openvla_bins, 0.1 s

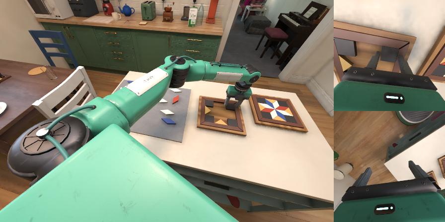R 610 203 179, 0 65 76, -79 -46 40, 110. L 386 -37 740, 0 65 76, 98 16 -14, 55. Base. Head 38 49. Camera 579, 0 -65 -76

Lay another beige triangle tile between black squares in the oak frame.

128 128 128 128 128 128 255 124 123 125 128 128 128 102 128 128 128 128 128
